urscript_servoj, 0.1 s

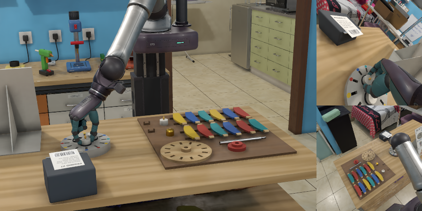R joints 14 74 -21 61 -24 23 74, 646 -351 42, 1 0 -100, 34 -94 1, 13, tips 14 28 124, 15 66 124, 7 45 63, -10 42 56, -22 42 51. Torso joints 829. Base. Camera 1966 -395 561, -93 20 -30, 21 98 -3
servoj([0.2516, 1.2984, -0.3647, 1.0702, -0.4105, 0.4075, 1.2938])
rq_move(221)
set_thumb([0.014, 0.028, 0.124])
set_index([0.015, 0.066, 0.124])
set_middle([0.007, 0.045, 0.063])
set_ring([-0.010, 0.042, 0.056])
set_little([-0.022, 0.042, 0.051])
set_torso([0.829])
set_base([0.000, 0.000, 0.0000])

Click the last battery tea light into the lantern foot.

servoj([0.2535, 1.3017, -0.3586, 1.0688, -0.4083, 0.4125, 1.2881])
rq_move(255)
set_thumb([0.016, 0.044, 0.119])
set_index([0.017, 0.051, 0.120])
set_ring([-0.010, 0.043, 0.056])
set_little([-0.021, 0.042, 0.051])
set_torso([0.828])
set_base([0.000, 0.000, 0.0002])
